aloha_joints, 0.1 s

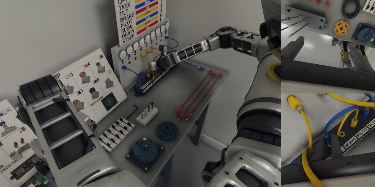R joints 73 41 -96 86 25 -72 -82, 610 -300 96, 65 -42 -64, -54 -84 0, 15. L joints -16 118 21 100 117 -89 19, 386 406 317, 0 0 -100, 0 -100 0, 110. Torso joints 436. Base. Camera 117 502 735, 45 -60 -67, -82 -57 -4
[-0.277, 2.056, 0.372, 1.748, 2.039, -1.545, 0.329, 1.00, 1.276, 0.717, -1.670, 1.508, 0.432, -1.255, -1.432, 0.14, 0.436, 0.000, 0.000, 0.000]

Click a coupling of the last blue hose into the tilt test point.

[-0.277, 2.057, 0.372, 1.747, 2.040, -1.545, 0.329, 1.00, 1.267, 0.712, -1.672, 1.498, 0.425, -1.248, -1.426, 0.00, 0.436, 0.000, 0.000, 0.000]
